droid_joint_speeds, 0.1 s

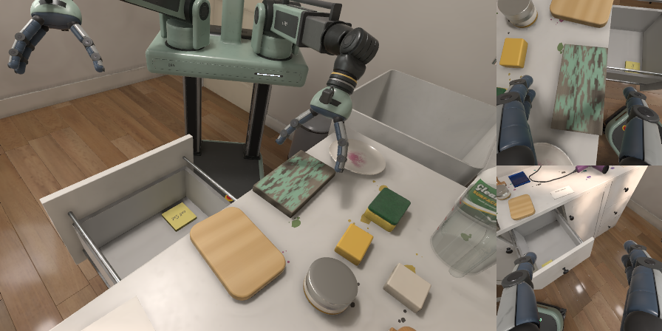R joints 32 109 16 34 -73 46, 578 -348 1050, 73 17 -66, 22 -97 0, 126, tips 0 -75 146, 12 74 147, -12 74 147. L joints 11 98 95 25 -75 37, 662 194 939, 46 -31 -83, -63 -78 -5, 126, tips 0 77 145, 12 -76 146, -12 -76 146. Torso joints 559. Camera 1156 -3 1316, -75 9 -66, 3 99 11

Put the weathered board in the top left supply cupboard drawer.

[0.00, 0.00, 0.001, 0.00, 0.00, 0.00, 0.00, 0.000, 0.000, 0.000, 0.000, 0.000, 0.000, 0.000, 0.000, 0.000, -0.07, -0.18, 0.017, -0.01, 0.19, -0.01, 0.00, 0.000, 0.000, 0.000, 0.000, 0.000, 0.000, 0.000, 0.000, 0.000, 0.000]
